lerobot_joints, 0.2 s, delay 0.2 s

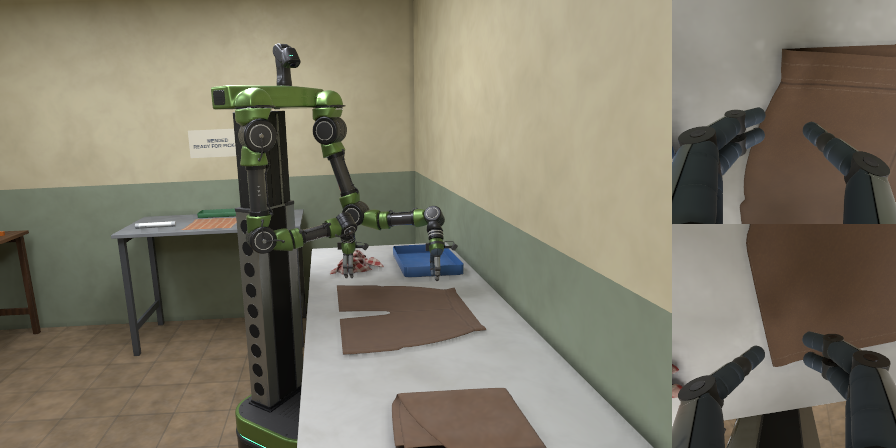R joints -57 -8 106 35 -79 117, 227 119 73, 0 0 -100, 48 -88 0, 38, tips 0 -28 146, 12 27 146, -12 27 146. L joints 12 11 86 38 -83 108, 557 257 74, 0 0 -100, 50 -86 0, 38, tips 0 28 145, 12 -27 147, -12 -27 147. Torso joints 719. Base. Camera 1356 -1509 709, -58 79 -21, 81 58 -4
{"right_j1.pos": -56.9, "right_j2.pos": -7.9, "right_j3.pos": 106.3, "right_j4.pos": 35.5, "right_j5.pos": -79.1, "right_j6.pos": 117.2, "right_grip.pos": 30, "right_thumb_x.pos": 0.0, "right_thumb_y.pos": -28.3, "right_thumb_z.pos": 145.6, "right_index_x.pos": 11.5, "right_index_y.pos": 26.8, "right_index_z.pos": 146.2, "right_middle_x.pos": -11.5, "right_middle_y.pos": 26.8, "right_middle_z.pos": 146.2, "left_j1.pos": 12.3, "left_j2.pos": 10.7, "left_j3.pos": 85.5, "left_j4.pos": 37.9, "left_j5.pos": -83.5, "left_j6.pos": 107.7, "left_grip.pos": 30, "left_thumb_x.pos": 0.0, "left_thumb_y.pos": 28.0, "left_thumb_z.pos": 145.4, "left_index_x.pos": 11.5, "left_index_y.pos": -26.9, "left_index_z.pos": 146.5, "left_middle_x.pos": -11.5, "left_middle_y.pos": -26.9, "left_middle_z.pos": 146.5, "t1.pos": 718.7, "forward.pos": 0.0, "left.pos": 0.0, "turn_left.pos": 0.0}

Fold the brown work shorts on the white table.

{"right_j1.pos": -57.2, "right_j2.pos": -7.9, "right_j3.pos": 102.3, "right_j4.pos": 35.9, "right_j5.pos": -75.6, "right_j6.pos": 115.0, "right_grip.pos": 30, "right_thumb_x.pos": 0.0, "right_thumb_y.pos": -28.0, "right_thumb_z.pos": 146.1, "right_index_x.pos": 11.5, "right_index_y.pos": 27.2, "right_index_z.pos": 146.3, "right_middle_x.pos": -11.5, "right_middle_y.pos": 27.2, "right_middle_z.pos": 146.3, "left_j1.pos": 12.2, "left_j2.pos": 11.1, "left_j3.pos": 80.8, "left_j4.pos": 38.2, "left_j5.pos": -80.0, "left_j6.pos": 105.2, "left_grip.pos": 30, "left_thumb_x.pos": 0.0, "left_thumb_y.pos": 27.8, "left_thumb_z.pos": 145.9, "left_index_x.pos": 11.5, "left_index_y.pos": -27.3, "left_index_z.pos": 146.6, "left_middle_x.pos": -11.5, "left_middle_y.pos": -27.3, "left_middle_z.pos": 146.6, "t1.pos": 718.6, "forward.pos": 0.0, "left.pos": 0.0, "turn_left.pos": 0.0}
